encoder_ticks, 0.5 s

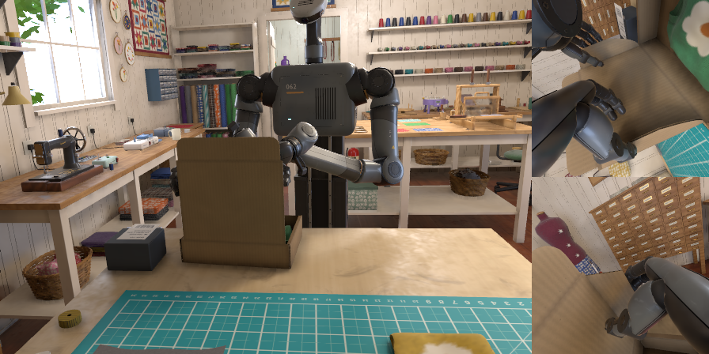R joints 7 12 -23 109 -47 -81 136, 602 -252 206, 88 0 -47, 0 -100 -1, 46, tips 17 15 123, 26 77 124, 6 78 125, -16 82 121. L joints 15 10 -48 111 -28 -52 -33, 575 -35 208, 90 28 -34, -30 95 0, 49, tips 17 -12 123, 26 -78 125, 6 -77 124, -15 -78 121. Torso joints 778. Base. Camera 1529 218 470, -93 -26 -24, -26 97 -4
2132,2186,1782,3291,1514,1127,3596,46,17,15,123,26,77,124,6,78,125,-16,82,121,2219,2162,1504,3313,1733,1452,1674,49,17,-12,123,26,-78,125,6,-77,124,-15,-78,121,778,0,0,2048

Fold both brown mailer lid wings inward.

2130,2186,1781,3294,1513,1127,3597,46,16,16,123,26,77,124,6,78,125,-16,79,121,2232,2181,1492,3316,1733,1445,1698,43,18,-18,123,26,-77,125,6,-77,124,-15,-77,121,778,0,0,2048
